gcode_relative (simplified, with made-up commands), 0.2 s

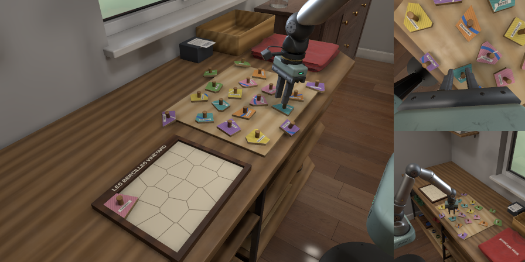R 475 -83 70, 6 10 -99, 84 -55 0, 29. Camera 175 722 555, 51 -62 -60, -79 -61 -4

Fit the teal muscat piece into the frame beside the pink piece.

G91 G1 X-4.5 Y-18.6 Z-4.1 A-0.3 B0.1 C0.7 S28.8
